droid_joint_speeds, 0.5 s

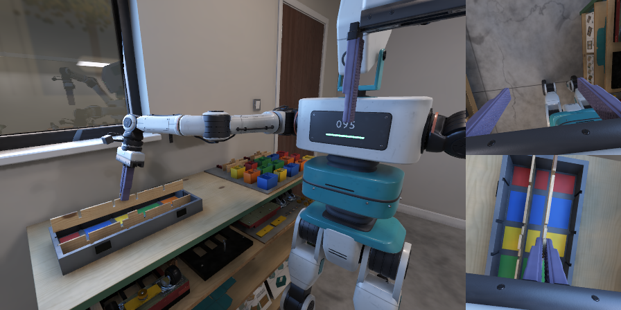R joints 92 8 91 60 -78 -84 -68, 557 -575 112, 28 0 -96, -1 -100 0, 5. L joints 152 23 -124 79 -36 100 -136, 414 150 413, 0 0 -100, 0 -100 0, 128. Torso joints 384. Base. Camera 793 185 443, -70 -67 -26, -69 73 -2

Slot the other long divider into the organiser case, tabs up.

[-0.03, -0.02, 0.01, 0.04, 0.03, 0.03, -0.02, 1.00, 0.00, 0.00, 0.00, 0.00, 0.00, 0.00, 0.00, 0.00, 0.000, 0.000, 0.000, 0.000]
